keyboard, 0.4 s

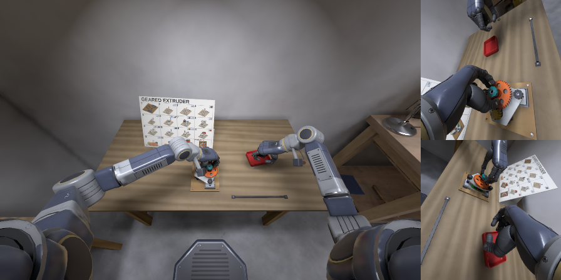R 248 608 375, -1 100 0, -94 -1 34, 11, tips 17 29 107, 18 65 108, 6 44 74, -10 40 66, -21 39 59. L -4 628 356, -1 100 0, -86 -1 -51, 37, tips 15 -21 124, 24 -73 126, 6 -72 126, -10 -40 65, -21 -39 59. Base. Head 0 50. Camera 733, 0 77 64, 100 0 0

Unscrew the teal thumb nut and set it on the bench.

L> e38 x1 index 0 1 0
